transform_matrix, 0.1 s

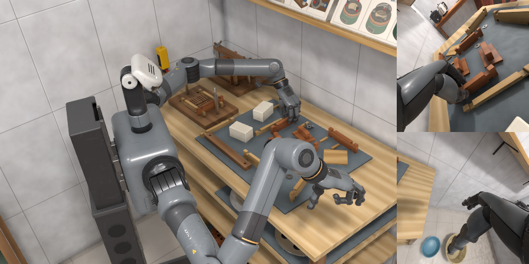R 463 -444 285, 1 -1 -100, 98 -20 1, 96, tips 17 -13 122, 29 106 123, 6 107 125, -13 40 67. L 666 240 46, 1 0 -100, -27 96 0, 6, tips 17 -35 123, 25 -59 125, 6 -58 125, -13 -41 63. Base. Camera -14 -1152 1163, 16 78 -60, 95 -29 -12
right matrix: 0.200 0.980 0.007 0.463 0.980 -0.200 -0.007 -0.444 -0.006 0.009 -1.000 0.285; gripper: 0.096; thumb: 0.017 -0.013 0.122; index: 0.029 0.106 0.123; middle: 0.006 0.107 0.125; ring: -0.013 0.040 0.067
left matrix: -0.963 -0.271 0.010 0.666 -0.271 0.963 0.001 0.240 -0.010 -0.001 -1.000 0.046; gripper: 0.006; thumb: 0.017 -0.035 0.123; index: 0.025 -0.059 0.125; middle: 0.006 -0.058 0.125; ring: -0.013 -0.041 0.063
base: 0.000 0.000 0.000

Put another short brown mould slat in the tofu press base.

left matrix: -0.963 -0.271 0.011 0.666 -0.271 0.963 0.001 0.240 -0.011 -0.002 -1.000 0.054; gripper: 0.000; thumb: 0.019 -0.056 0.116; index: 0.024 -0.049 0.121; middle: 0.006 -0.048 0.120; ring: -0.013 -0.041 0.060
